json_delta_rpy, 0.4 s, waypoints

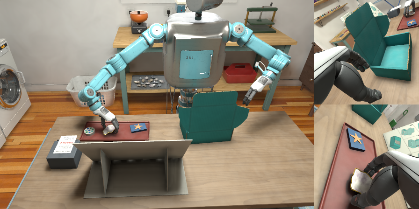R 484 -509 805, 0 0 -100, 50 87 0, 61, tips 15 7 125, 21 83 125, 4 84 125. L 481 208 965, -6 -24 -97, -73 67 -12, 60, tips 15 -9 124, 21 -84 125, 4 -84 125. Base. Camera 1404 -299 1592, -82 4 -57, 5 100 0

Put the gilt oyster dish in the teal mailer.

{"right": {"position": {"x": 0.2, "y": 0.2, "z": 0.3}, "grip": 0.50, "thumb": {"thumb_x": 0.0, "thumb_y": 6.4, "thumb_z": 0.0}, "index": {"index_x": 0.0, "index_y": -8.2, "index_z": 0.0}, "middle": {"middle_x": 0.0, "middle_y": -8.2, "middle_z": 0.0}}, "left": {"thumb": {"thumb_x": -0.4, "thumb_y": -0.4, "thumb_z": 0.0}, "index": {"index_x": 0.0, "index_y": -0.2, "index_z": 0.0}, "middle": {"middle_x": 0.0, "middle_y": -0.2, "middle_z": 0.0}}, "base": {"forward": -0.1, "left": 0.1, "turn_left": 0.0}}
